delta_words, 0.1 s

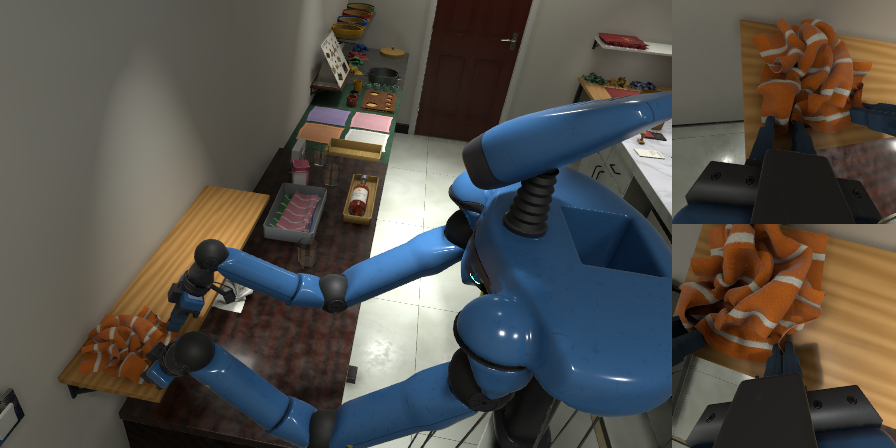R -327 938 875, -44 89 -14, -31 0 95, 5. L -335 935 734, -54 75 37, 42 -14 90, 27. Base. Camera 1247, 4 57 82, 100 -7 0

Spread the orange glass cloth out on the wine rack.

R left 1 down 3 away 1 tipaway 0 close 2 L left 1 down 2 tipaway 0 B500500500
